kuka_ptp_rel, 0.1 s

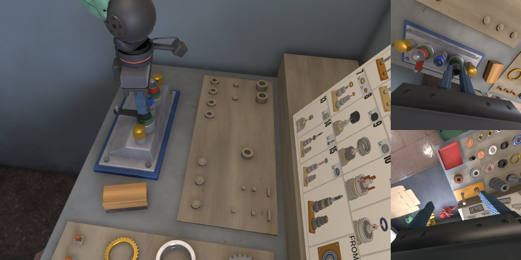R joints 108 42 -88 117 -72 96 -104, 633 -105 400, 0 0 -100, 0 100 0, 110. L joints 27 113 -52 121 98 -60 -150, 448 686 130, 0 -1 -100, 28 -96 1, 18. Torso joints 667. Base. Camera 673 251 601, -15 63 -76, 97 26 2

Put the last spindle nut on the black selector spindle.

L: PTP_REL {A1 0.04, A2 0.01, A3 -0.05, A4 0.01, A5 0.01, A6 0.04, A7 -1.15}
L: GRIP(0.3)
